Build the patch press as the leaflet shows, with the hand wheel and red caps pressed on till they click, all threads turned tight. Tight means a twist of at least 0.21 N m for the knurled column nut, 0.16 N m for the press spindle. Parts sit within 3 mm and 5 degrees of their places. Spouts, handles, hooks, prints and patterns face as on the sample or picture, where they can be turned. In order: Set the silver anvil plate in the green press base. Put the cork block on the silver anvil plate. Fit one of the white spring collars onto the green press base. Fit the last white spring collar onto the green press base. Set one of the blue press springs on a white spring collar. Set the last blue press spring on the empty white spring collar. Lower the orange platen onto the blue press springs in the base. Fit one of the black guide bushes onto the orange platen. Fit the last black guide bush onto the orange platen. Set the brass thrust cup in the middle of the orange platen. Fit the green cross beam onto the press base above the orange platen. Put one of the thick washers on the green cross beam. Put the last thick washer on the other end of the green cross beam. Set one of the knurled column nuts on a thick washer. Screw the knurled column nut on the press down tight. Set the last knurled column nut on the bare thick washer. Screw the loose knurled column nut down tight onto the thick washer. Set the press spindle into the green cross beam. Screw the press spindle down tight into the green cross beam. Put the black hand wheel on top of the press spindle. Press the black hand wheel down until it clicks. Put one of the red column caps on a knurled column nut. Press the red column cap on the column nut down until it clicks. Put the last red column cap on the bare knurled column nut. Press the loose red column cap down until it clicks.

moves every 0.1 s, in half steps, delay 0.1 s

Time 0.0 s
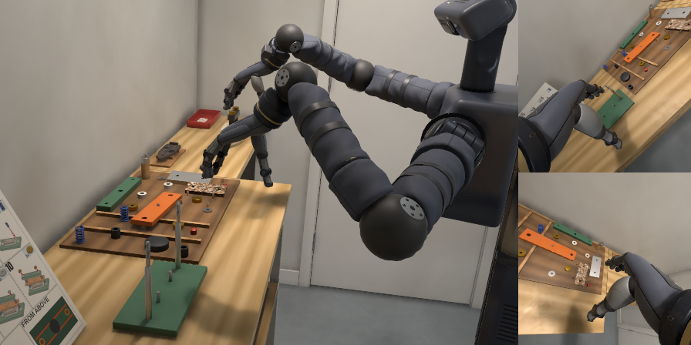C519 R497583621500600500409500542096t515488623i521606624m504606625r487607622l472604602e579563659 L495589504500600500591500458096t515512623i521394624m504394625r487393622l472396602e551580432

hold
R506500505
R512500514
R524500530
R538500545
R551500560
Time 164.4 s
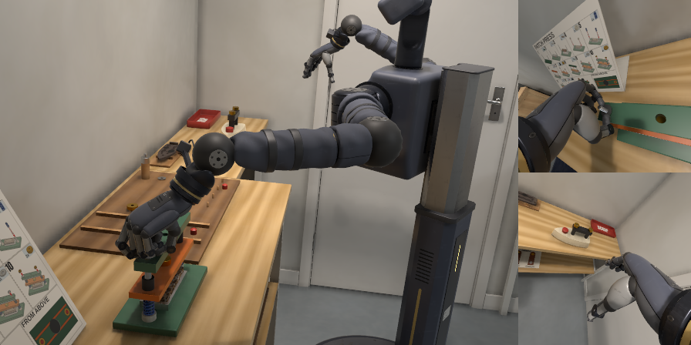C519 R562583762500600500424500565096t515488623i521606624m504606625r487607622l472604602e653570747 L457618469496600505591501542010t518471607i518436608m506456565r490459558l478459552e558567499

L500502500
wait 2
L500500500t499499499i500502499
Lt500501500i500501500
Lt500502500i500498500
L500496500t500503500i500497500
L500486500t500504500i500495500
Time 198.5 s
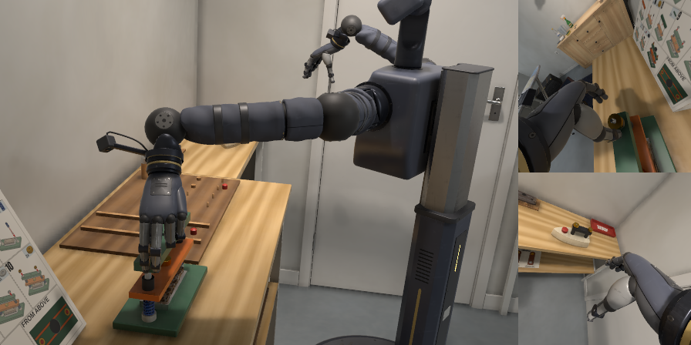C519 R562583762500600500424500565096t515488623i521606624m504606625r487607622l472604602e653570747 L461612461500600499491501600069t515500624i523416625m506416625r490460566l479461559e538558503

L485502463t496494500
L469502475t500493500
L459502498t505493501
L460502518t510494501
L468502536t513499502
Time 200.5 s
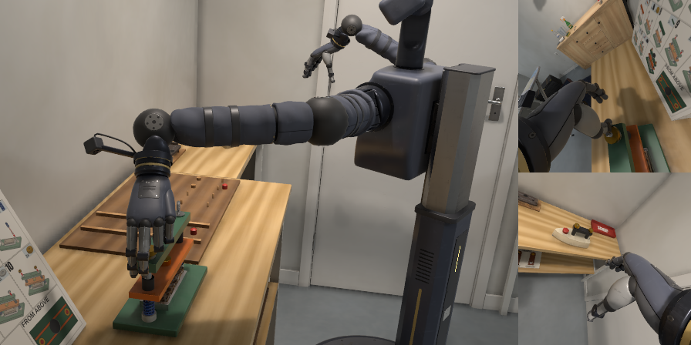C519 R562583761500600500424500565096t515488623i521606624m504606625r487607622l472604602e653570747 L456612460500600498491502600038t518469621i523416625m506416625r490460566l479461559e533560505

R502502504 L528508523t507528503
L533506505t498535503
R500502503 L525506487t490539503
L511506475t482541502
L490510478t476538500
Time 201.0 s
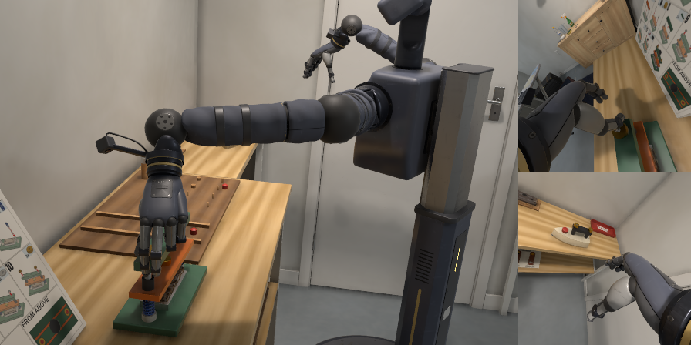C519 R562583762500600500424500565096t515488623i521606624m504606625r487607622l472604602e654570747 L461611458499600499489501599054t539484623i523416625m506416625r490460566l479461559e538559504

R499500501 L475510489t474532498
L466508507t474525496
L464506519t479518495
L465506515t479511495
L475500510t482501497
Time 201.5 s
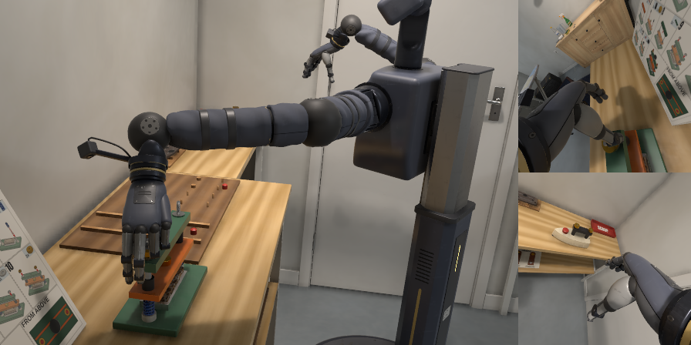C519 R562583762500600500424500565096t515488623i521606624m504606625r487607622l472604602e653570747 L453613456500600500490500599079t514510621i523416625m506416625r490460566l479461559e528561507

L486498530t488494499
L501498552t493492499
L526500558t503489502
L541500547t510488504
L530500530t511489504
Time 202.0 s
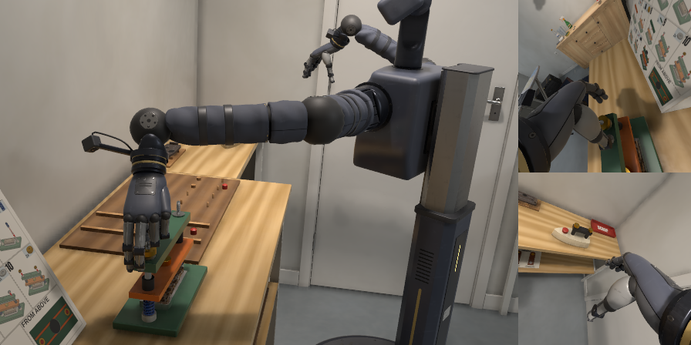C519 R562583762500600500424500565096t515488623i521606624m504606625r487607622l472604602e653570747 L456613467500600498491502600067t507498622i523416625m506416625r490460566l479461559e534559505

L509500514
L497502506
hold
hold
hold
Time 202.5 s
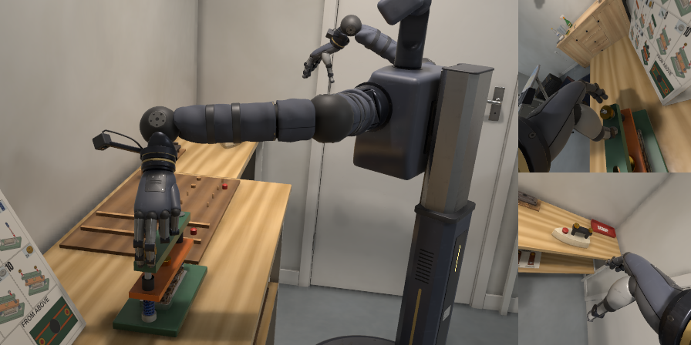C519 R562583762500600500424500565096t515488623i521606624m504606625r487607622l472604602e653570747 L457613469500600499491501600060t514491624i523416625m506416625r490460566l479461559e535559504

hold
L501500493
L501500484
L502498477
L504498474
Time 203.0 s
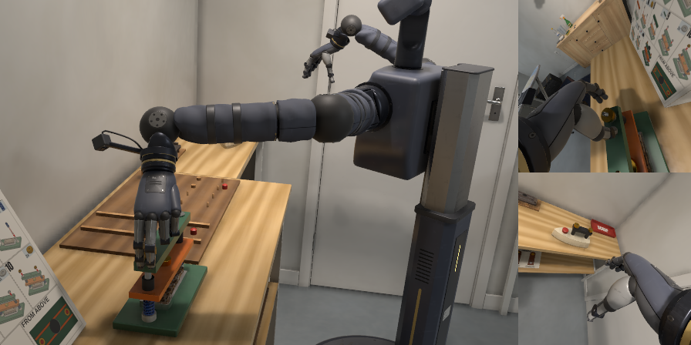C519 R562583762500600500424500565096t515488623i521606624m504606625r487607622l472604602e653570747 L457613467500600499491501600060t514491624i523416625m506416625r490460566l479461559e535559504

R501500501 L519500476
L529500480
L527500470
L512500460t499494500
L491500459t500492500
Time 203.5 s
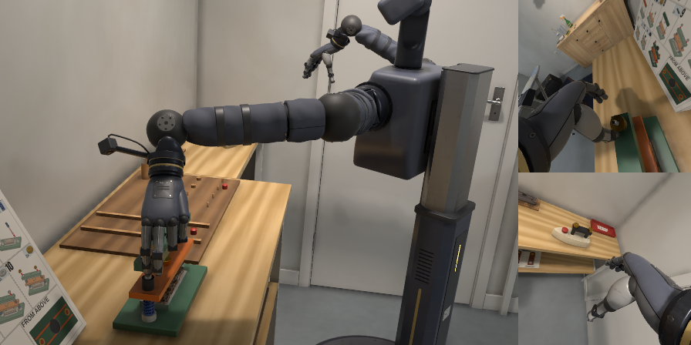C519 R562583762500600500424500565096t515488623i521606624m504606625r487607622l472604602e653570747 L462612460500600499491501600066t512497624i523416625m506416625r490460566l479461559e538558503

L472502472t504490500
L459502492t506492501
L457502509t508496501
L462502506t508501501
L470502503t506505500
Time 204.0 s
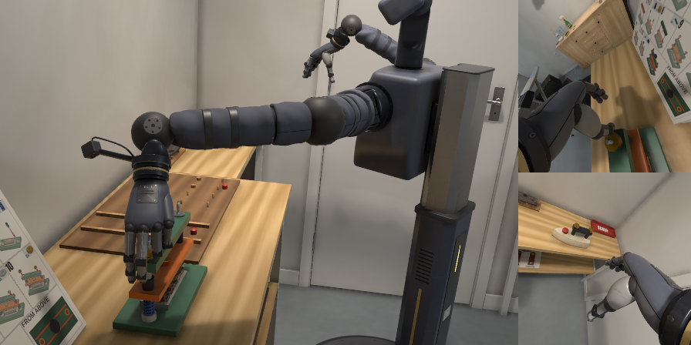C519 R562583762500600500424500565096t515488623i521606624m504606625r487607622l472604602e653570747 L455612456500600499491501600052t514483624i523416625m506416625r490460566l479461559e531560505

L483500522t501505500
L496500550t498505500
L520498558t497503500
L541498550
L534500531
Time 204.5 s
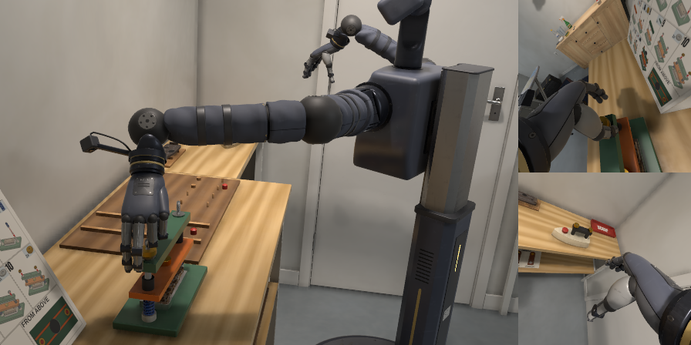C519 R562583762500600500424500565096t515488623i521606624m504606625r487607622l472604602e653570747 L455613467500600498491502600059t516490624i523416625m506416625r490460566l479461559e533559505

L514500515
L499502507
L497502503
hold
hold
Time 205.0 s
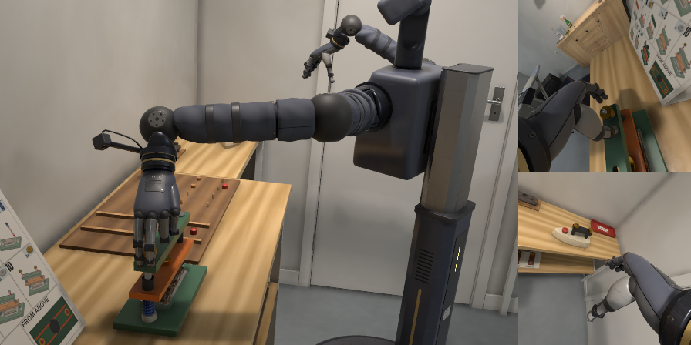C519 R562583762500600500424500565096t515488623i521606624m504606625r487607622l472604602e653570747 L457613469500600499491501600059t515490624i523416625m506416625r490460566l479461559e535558504

hold
hold
L500500492
L501500484
L503500479
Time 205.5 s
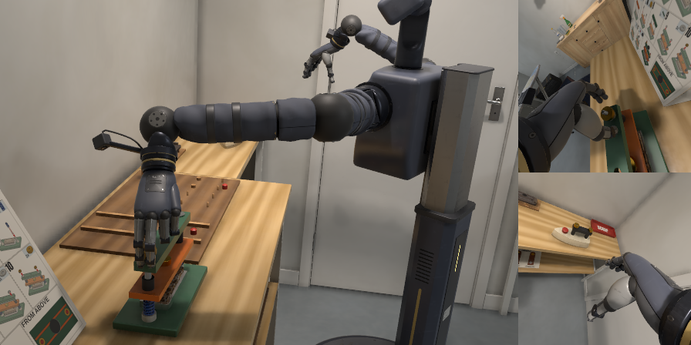C519 R562583762500600500424500565096t515488623i521606624m504606625r487607622l472604602e653570747 L457613468500600499491501600059t515490624i523416625m506416625r490460566l479461559e535558504

L506500476
L517498478e514506494
L527500479
L525500469
L518498459
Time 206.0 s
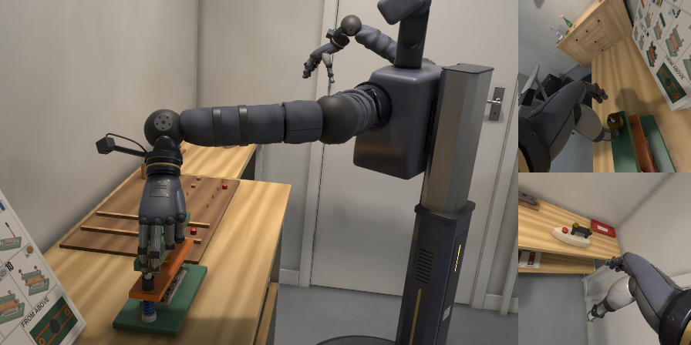C519 R562583762500600500424500565096t515488623i521606624m504606625r487607622l472604602e653570747 L461613462500600499491501600066t514497624i523416625m506416625r490460566l479461559e538559503

L515500465t500492500
L518502483t503491500
L511502521
L497498551t501500500
L470498557
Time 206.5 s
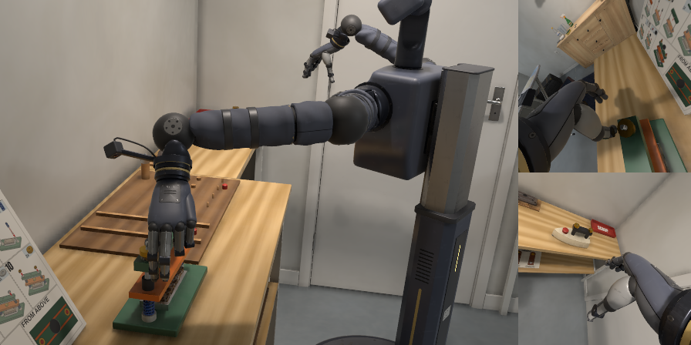C519 R562583762500600500424500565096t515488623i521606624m504606625r487607622l472604602e653570747 L464613462500600499491501600057t515488624i523416625m506416625r490460566l479461559e542558502

L453500544
L460502526
L484502512t500501500
hold
L504496501
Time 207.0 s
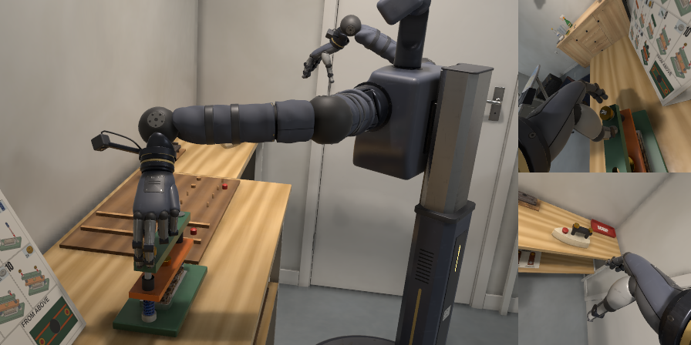C519 R562583762500600500424500565096t515488623i521606624m504606625r487607622l472604602e653570747 L457613469500600499491501600059t515490624i523416625m506416625r490460566l479461559e535559504

L501498501
hold
hold
hold
Lt500494500i500505500m500505500
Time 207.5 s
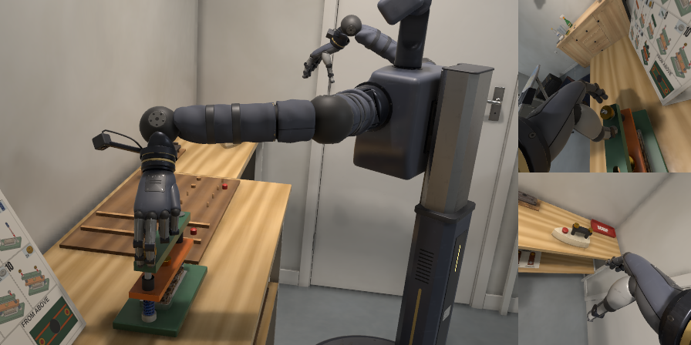C519 R562583762500600500424500565096t515488623i521606624m504606625r487607622l472604602e653570747 L457613469500600499491501600059t515490624i523416625m506416625r490460566l479461559e535559504

hold
Li500505500m500505500
Lt500496500i500505500m500505500
Lt500496500i500505500m500505500
Li500505500m500505500
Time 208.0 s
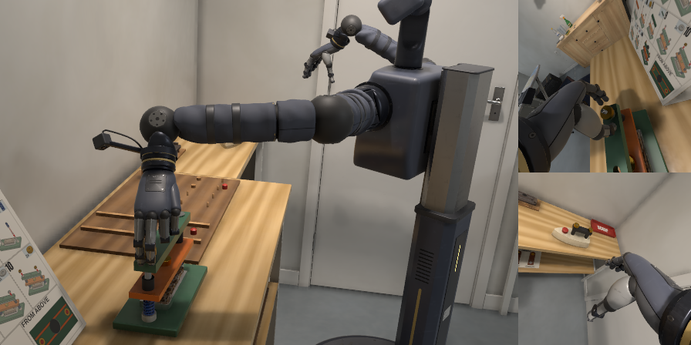C519 R562583762500600500424500565096t515488623i521606624m504606625r487607622l472604602e653570747 L457613469500600499491501600044t515483624i523424625m506424625r490460566l479461559e535559504

Lt500497500i500505500m500505500
Lt500497500i500505500m500505500
Lt500496500i500505500m500505500
Li500505500m500505500
Lt500496500i500505500m500505500
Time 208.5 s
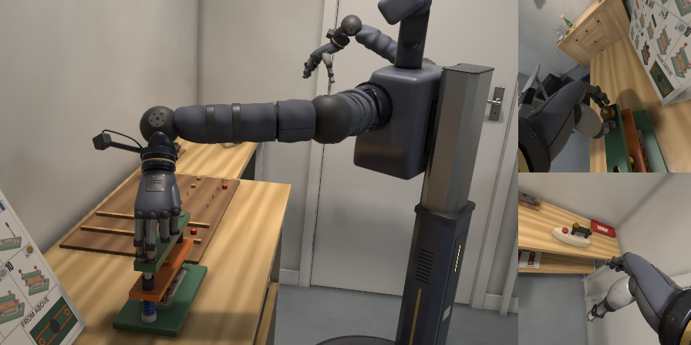C519 R562583762500600500424500565096t515488623i521606624m504606625r487607622l472604602e653570747 L457613469500600499491501600032t515478624i523431625m506431626r490460566l479461559e535559504

Lt500496500i500505500m500505500
Lt500496500i500505500m500505500
Lt500496500i500505500m500506500
Lt500501500i500501500m500501499
Lt500496499i500502499m500502498
Lt500491498i499503499m500504498r500500497l500500498
Lt501488497i499505498m500506498
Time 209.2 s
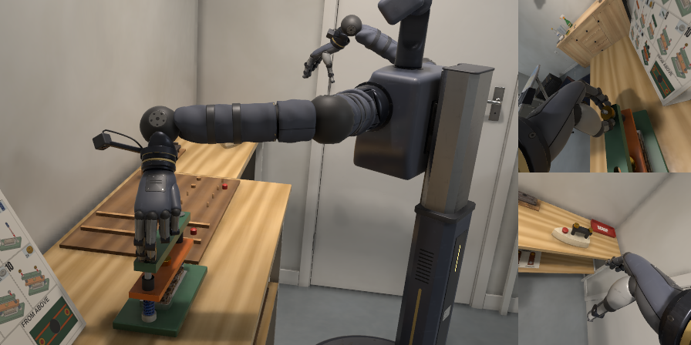C519 R562583762500600500424500565096t515488623i521606624m504606625r487607622l472604602e653570747 L457613469500600499491501600025t515476624i524436626m506436625r490460566l479461559e535559504

L501498501500522500500l501500497
L501498501500558500500i499506499m499507498r500500497
L501498501500584500500t500490498l501500498
L501498501500594500500r500500497l500500498
L501500501501594499500i500506498r500500497l500500498
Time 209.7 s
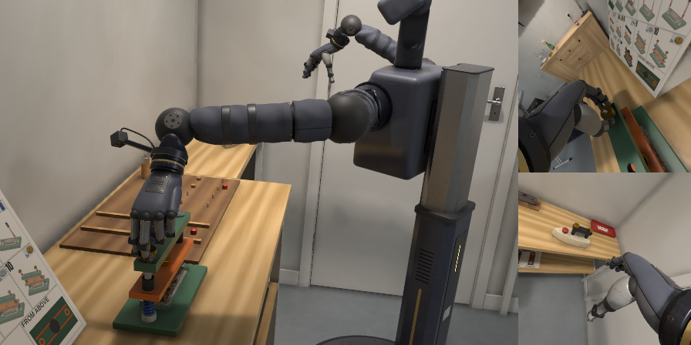C519 R562583762500600500424500565096t515488623i521606624m504606625r487607622l472604602e653570747 L457613469500600499535501594022t517473624i523436626m506437626r490460561l480461556e548558501

L501500501501592499500
L501500501500588500500t498490498i499507498r500499497l500499498e541540491
L501498501500586500500
L501500501500584500500
L503500500500584500500r499499499l500499499
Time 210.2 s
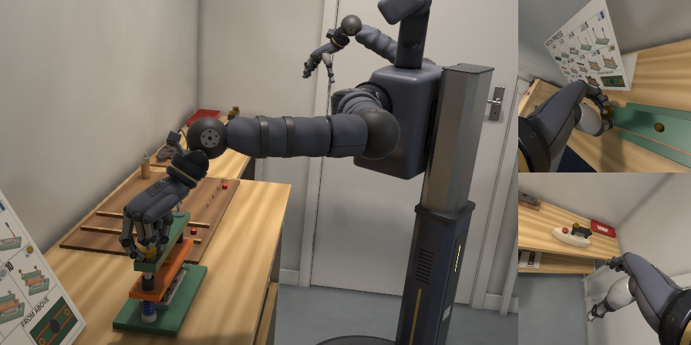C519 R562583762500600500424500565096t515488623i521606624m504606625r487607622l472604602e653570747 L457613469500600499593500538022t516473624i523436626m506436626r491459558l479460553e556567499

L503500500501586499500
L501500499501590499500
L501500499501588499500r500499499l500499499
L501500501500560500500
hold
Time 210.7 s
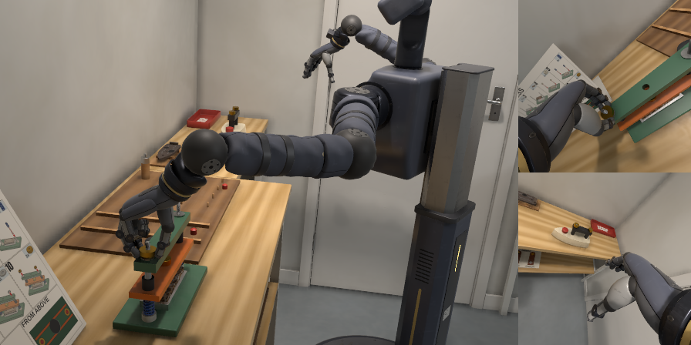C519 R562583762500600500424500565096t515488623i521606624m504606625r487607622l472604602e653570747 L456613470500600499593500462022t517474624i523437626m506437626r490458557l478458551e542575501

L503498500t497490497m501505498r500499499
L501498499501500499500
hold
hold
hold
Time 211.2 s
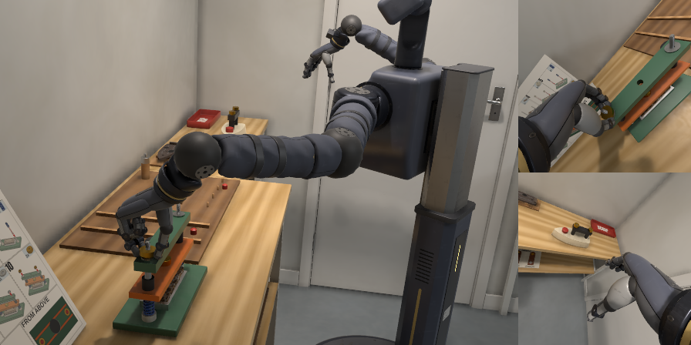C519 R562583762500600500424500565096t515488623i521606624m504606625r487607622l472604602e653570747 L456613470500600499591500458022t517474624i523437626m507437626r490457556l478458551e541574501

hold
Lt498494499i500503499m500503499
Lt500499500i500501500m500501500
Lt500501500i500499500m500499500
L503500500t500503500i500497500m500497500
Lt499504500i500496500m500496500
Lt499507500i500491500m500491500r500501502l500501501
Lt499506500i500491499m500490499r500502504l501502503
Lt499503500m500493499l501502506
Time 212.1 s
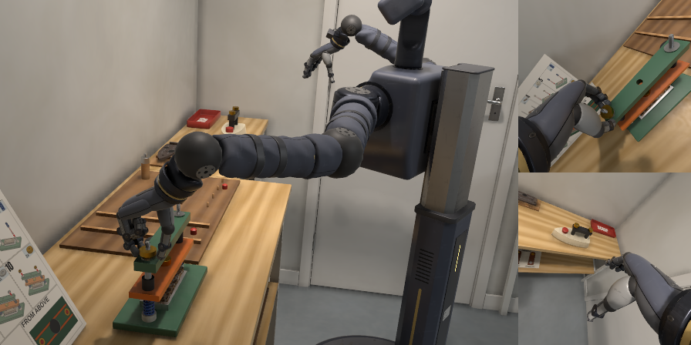C519 R562583762500600500424500565096t515488623i521606624m504606625r487607622l472604602e653570747 L457613469500600499591500458035t516480624i524429626m507429626r490458557l478459551e541574501

Lt499501500i500498500r500501506l500500504
Ll500501503
L500498500500482500500r500501504l500500502
L500498500500446500500m500501500r500501503
L503500500499418501500r500500502l500500502
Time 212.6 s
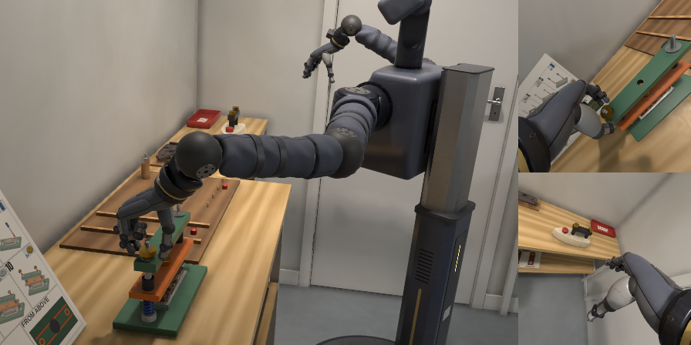C519 R562583762500600500424500565096t515488623i521606624m504606625r487607622l472604602e653570747 L457613469500600499595499468042t515482624i524425626m507424625r490460564l478460557e546574500

L501500501499412501500r500500502
L500498503500414503500
L499498501501416501500
L499500501501418501500e504456504
L499502501500416503500l501500501
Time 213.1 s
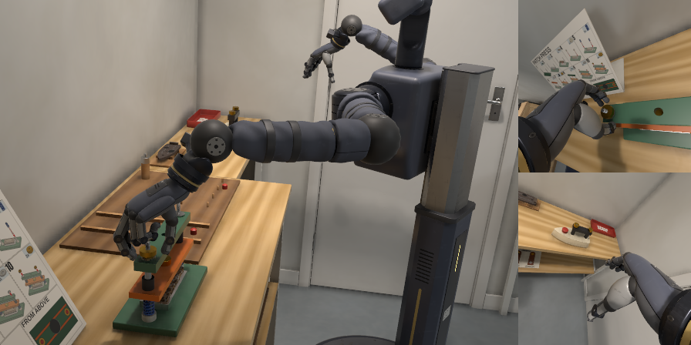C519 R562583762500600500424500565096t515488623i521606624m504606625r487607622l472604602e653570747 L457613469501600499590500544041t515482624i524425626m507425625r490460566l478460559e556562499

L499500499500408503500e466472507
L499500499501402501500
L497500500501396501500
L499500499500394500500
L499500499500394500500
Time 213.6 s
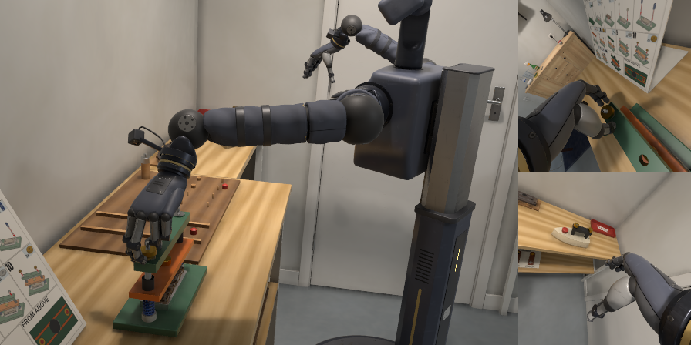C519 R562583762500600500424500565096t515488623i521606624m504606625r487607622l472604602e653570747 L457613469500600499523501597041t515482624i524425626m507425625r490460566l479460560e541557503

L500500500500394500500
L500500503501392501500
L500500503501400501500
L500502503501436499500
hold
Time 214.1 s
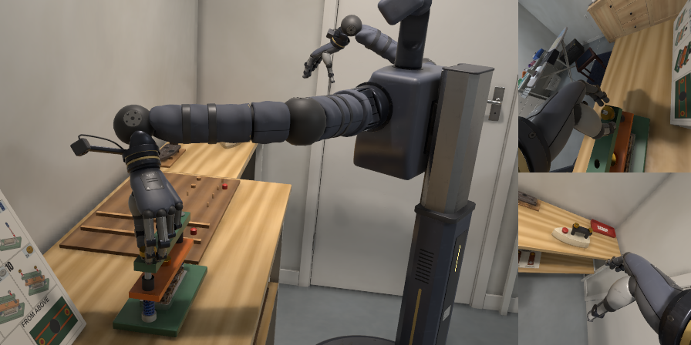C519 R562583762500600500424500565096t515488623i521606624m504606625r487607622l472604602e653570747 L457612469499600499437501577041t515482624i524425626m507425625r490460566l479460560e518564512

hold
hold
L501500501
L499502501500500500500
Lt500495500i500506500m500505500
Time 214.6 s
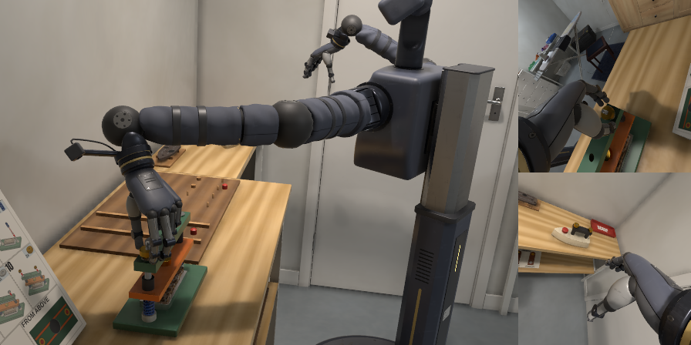C519 R562583762500600500424500565096t515488623i521606624m504606625r487607622l472604602e653570747 L457613469500600499433501575041t515482624i524425626m507425625r490460566l479460560e517564512

hold
Lt500495500i500506500m500505500
Lt500496500i500506500m500505500
Lt500496500i500506500m500505500
Lt499496500i500507500m500505500
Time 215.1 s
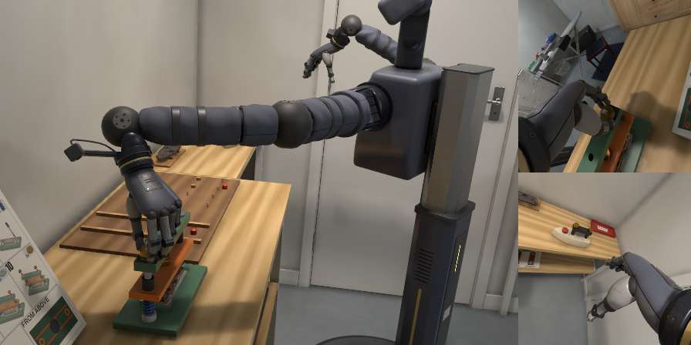C519 R562583762500600500424500565096t515488623i521606624m504606625r487607622l472604602e653570747 L457613469500600499433501575028t516476624i524433626m507432625r490460566l479460560e517565512

Lt499496500i500502499m500505500
Lt500499500i500503499m500501500
Lt501487497i499508498m499505498r500500498l500500499
Lt502476492i498514496m499510495r500500497l500500497
hold
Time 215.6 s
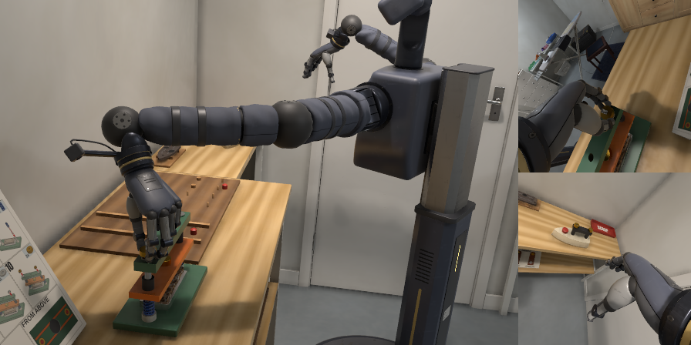C519 R562583762500600500424500565096t515488623i521606624m504606625r487607622l472604602e653570747 L457613469500600499433501575021t515472624i524436626m506436625r490460565l479460559e517565512

Lt502477493i497515496m500511496r500500497l501500497
L500498500500520500500i497515495r500500497l501500498
L500498500500558500500l501500498
L501500501500572500500t503476492r500500497l500500498
L503500500500560500500t503472489i497516494m500513494l500500498e562484473
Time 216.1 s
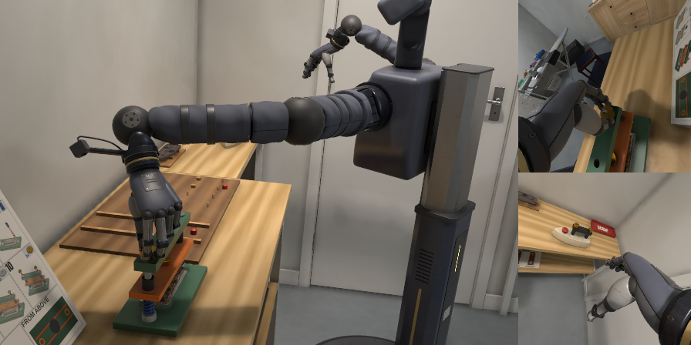C519 R562583762500600500424500565096t515488623i521606624m504606625r487607622l472604602e653570747 L457613469500600499461501592020t518472624i524437626m506437625r491460561l479460555e527560507

L501500501500546500500t500469488i497518493m500513494r500500497l500500498
L500500500500540500500t498468487i497519493l500499498
L501498501501540499500t496469487r499499498
L503498500501540499500l500499498
L503498500500540500500
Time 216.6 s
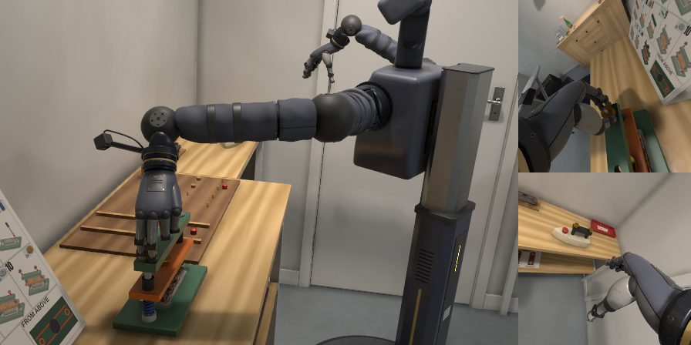C519 R562583762500600500424500565096t515488623i521606624m504606625r487607622l472604602e653570747 L457613469500600499499501600019t522471624i524437626m506438625r490460557l479459552e538558504

L506498500500540500500t493470488r500499499l500499499
L504498498500540500500
L504498498500540500500
L506498500500532500500t490470488r500498499
L507498498
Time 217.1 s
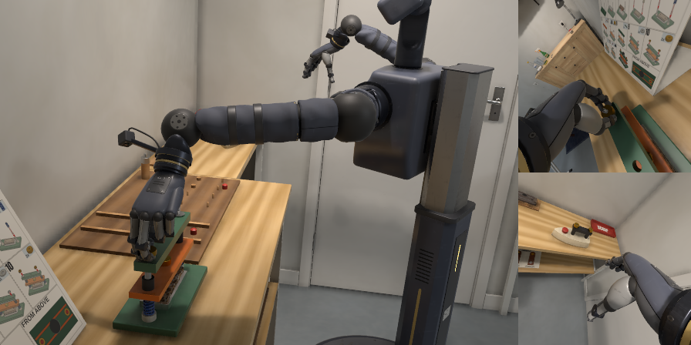C519 R562583762500600500424500565096t515488623i521606624m504606625r487607622l472604602e653570747 L457613469500600498533501595018t523470624i524436626m506438624r490459556l478458551e546557501

Lt488471488
hold
Lt487471487
L503498500
Lt485470487
L503498500
hold
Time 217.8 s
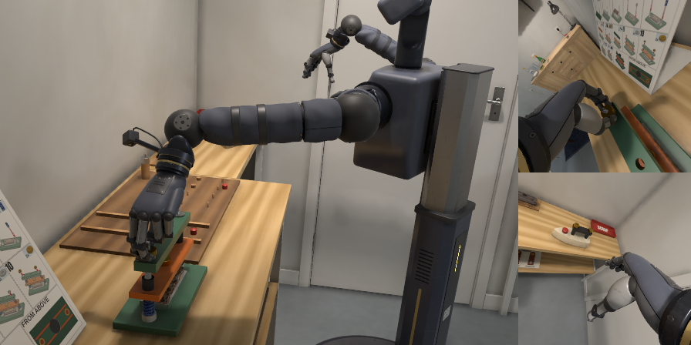C519 R562583762500600500424500565096t515488623i521606624m504606625r487607622l472604602e653570747 L457613469500600499534501594018t522470624i524436626m506438624r490457556l478458551e547557501

Lt492482494i498512496m500507497
Lt499497499i500502499m500502499
Lt501501500i500499500m500499500
Lt500502500i500498500m500498500
Lt499503500i500497500m500497500
Lt497506500i499493500m500494500r500501501l500501501
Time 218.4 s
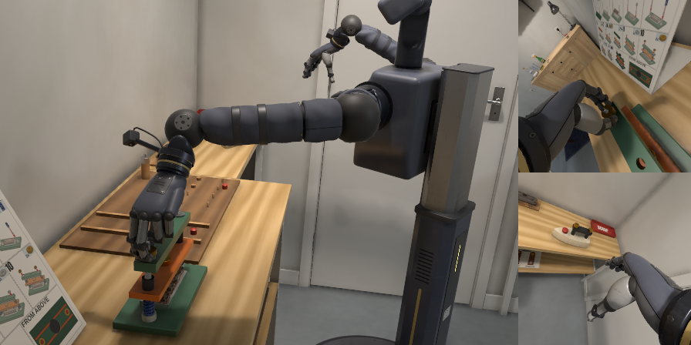C519 R562583762500600500424500565096t515488623i521606624m504606625r487607622l472604602e653570747 L457613469500600499534501594022t524473624i524434626m506436625r490457556l478458551e547557501

Lt494511500i499489499m500490500r500503503
Lt493508500i500492499r500502506l500502505
Lt495504500i500497499r500501504l500501504
Lt497500500m500498501r500500503l501502504
Li500501500r500500502l501501504
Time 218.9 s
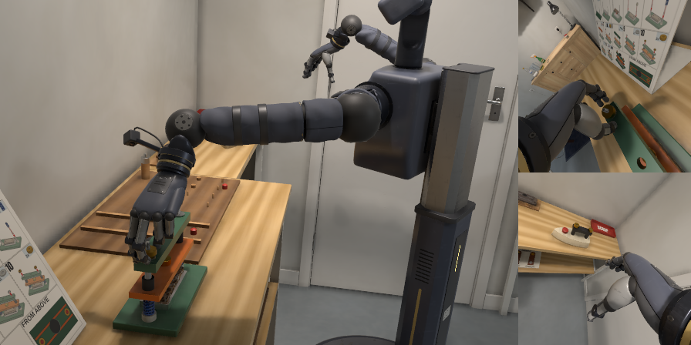C519 R562583762500600500424500565096t515488623i521606624m504606625r487607622l472604602e653570747 L458613469500600499534501594042t517482624i524424625m506425625r490460561l478460555e547557501

Lt499499500r500500502
Lr500500502
Lr500500502l500500501
Lr500500502
Lr500500502
L497500500
L496500502500496500500
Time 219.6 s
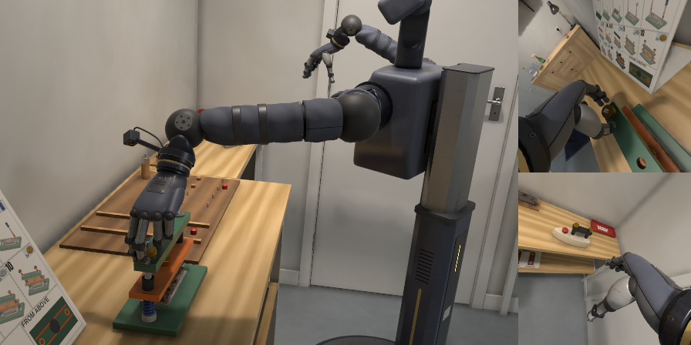C519 R562583762500600500424500565096t515488623i521606624m504606625r487607622l472604602e653570747 L457613469500600499534501594041t516481624i524425625m506425626r490460565l479461559e547557501

L496500502500482500500
L499500501500476500500
L500500500500484500500
hold
hold
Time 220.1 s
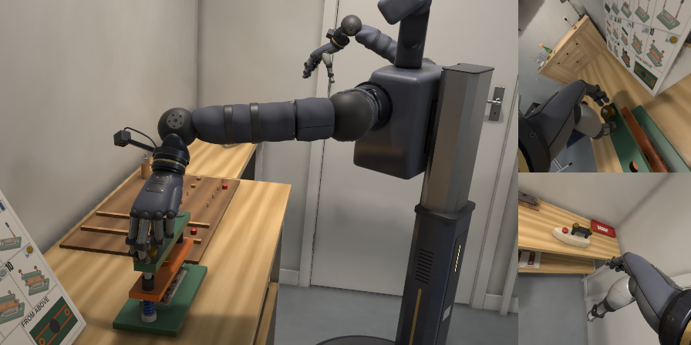C519 R562583762500600500424500565096t515488623i521606624m504606625r487607622l472604602e653570747 L457613469500600499522501598041t516481624i524425625m506425626r490460566l479461559e543557502

Lt499498500i500502500m500503499
Lt499496500i500505500m500506499
Lt500496500m500505500
Lt500496500i500504500m500504500
Lt500496500i500504500m500504500
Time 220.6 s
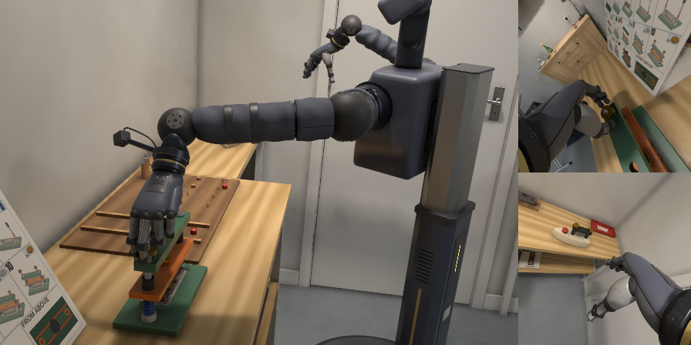C519 R562583762500600500424500565096t515488623i521606624m504606625r487607622l472604602e653570747 L457613469500600499522501598033t515478624i524429625m506430625r490460566l479461559e543557502

Li500504500m500505500
Lt500496500i500504500
Lt500501500i500504500m500504500
Li500504500m500505500
Li500502500m501500500
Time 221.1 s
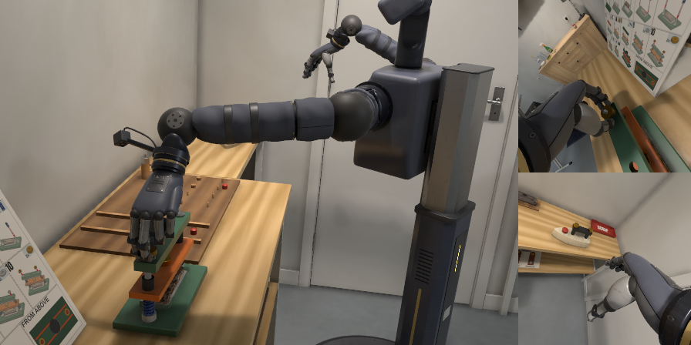C519 R562583762500600500424500565096t515488623i521606624m504606625r487607622l472604602e653570747 L457613469500600499522501598025t515475624i524435625m506435625r490460566l479461559e543557502

Lt501489498i499504499m500504498r500500499
Lt502476494i498509497m500509496r500500497l501499498
Lt503467488i498515494m499514493
L500500500500504500500m499514493r500500497l501499497
L500500500500508500500t504469488i498516494m499516493r500500497
